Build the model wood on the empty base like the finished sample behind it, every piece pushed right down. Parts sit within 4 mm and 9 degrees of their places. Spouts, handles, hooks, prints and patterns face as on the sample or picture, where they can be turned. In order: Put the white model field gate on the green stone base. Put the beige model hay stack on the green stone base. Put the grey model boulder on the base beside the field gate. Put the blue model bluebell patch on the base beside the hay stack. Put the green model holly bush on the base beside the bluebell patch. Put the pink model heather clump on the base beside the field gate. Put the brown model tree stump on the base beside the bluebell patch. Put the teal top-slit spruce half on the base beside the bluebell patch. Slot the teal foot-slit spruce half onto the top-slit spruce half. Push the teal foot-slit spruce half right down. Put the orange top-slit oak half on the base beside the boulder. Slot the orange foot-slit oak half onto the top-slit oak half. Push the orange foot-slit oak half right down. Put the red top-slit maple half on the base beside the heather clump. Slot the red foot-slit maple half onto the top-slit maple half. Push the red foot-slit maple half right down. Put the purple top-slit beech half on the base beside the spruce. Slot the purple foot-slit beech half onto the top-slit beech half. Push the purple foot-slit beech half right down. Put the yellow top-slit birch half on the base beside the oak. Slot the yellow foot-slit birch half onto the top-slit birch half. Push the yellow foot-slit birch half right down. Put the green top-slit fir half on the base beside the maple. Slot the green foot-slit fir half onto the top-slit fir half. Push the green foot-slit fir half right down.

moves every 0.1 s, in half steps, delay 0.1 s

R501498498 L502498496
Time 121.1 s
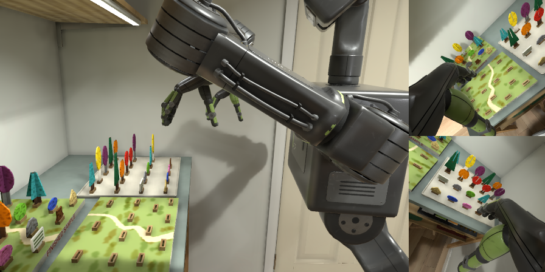C514 R520546515500600500401500513096t515488623i521606624m504606625r487607622l472604602e593548538 L493532427500600500599500488096t515512623i521394624m504394625r487393622l472396602e495489350

hold
Ri501500500r500489501l500498501
Ri502500500m501500500r500458494l502476507 L501498498
Rm502500500r502436467l506446496
Rm502500500r503448447l507438468
Ri501500500r502475456l504461454
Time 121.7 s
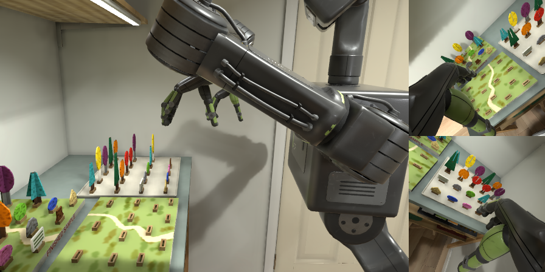C514 R520546515500600500401500513096t515488623i523605624m505606625r488551604l476564606e593548538 L493532427500600500599500488096t515512623i521394624m504394625r487393622l472396602e495489350

Rl502488462
hold
Rr500501495l501500494
Rr500500498l500500498
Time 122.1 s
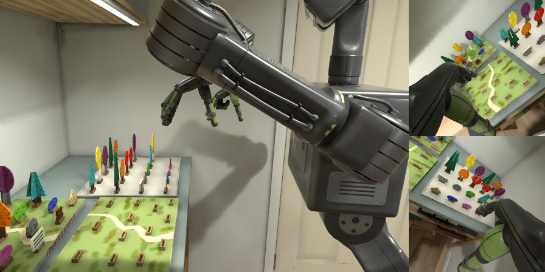C514 R520546515500600500401500513096t515488623i524605624m506606625r490539571l479539561e593548538 L493532427500600500599500488096t515512623i521394624m504394625r487393622l472396602e495489350

R500498496r500500498
R497498497497500501500r500500498
R494500495r500500498
R490502493497500503500r500501499e492510498
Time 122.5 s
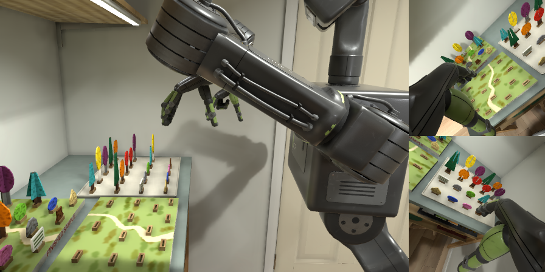C514 R519546515500600499401500513096t515488623i524605624m506606625r490540567l478539560e593548538 L493532427500600500599500488096t515512623i521394624m504394625r487393622l472396602e495489350

R484502491495498502500r500501499e485514500
R482504492492498503500e486514498
R478504490492500503500e487512499
R475506488490500502500e483514499
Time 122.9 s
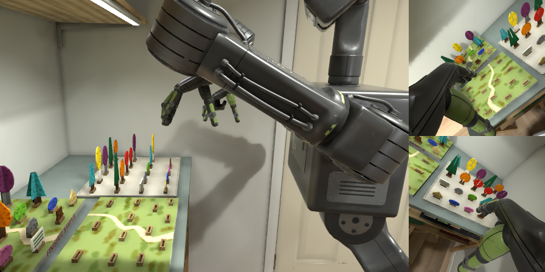C514 R516547513498600495401499512096t515488623i524605624m506606625r490540566l478539560e590551538 L493532427500600500599500488096t515512623i521394624m504394625r487393622l472396602e495489350

R472506485489498504500e481514498
R468506483489498504500e478516499
R464506481489498504500e474514499
R462506478489496504500e472514498
